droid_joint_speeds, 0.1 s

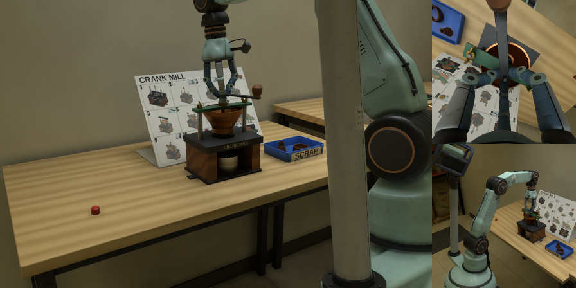R joints -10 17 75 -5 84 -77, 485 68 236, -11 -7 -99, 3 100 -7, 14, tips 0 -14 147, 15 8 147, -12 7 146. Torso joints 150. Base. Camera -423 622 431, 82 -48 -31, -51 -86 -1

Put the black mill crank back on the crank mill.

[0.00, -0.03, -0.07, 0.00, 0.10, 0.00, 0.89, 0.000, -0.038, 0.011, 0.046, 0.031, 0.016, -0.037, 0.025, 0.011, 0.000, 0.000, 0.000, 0.00]
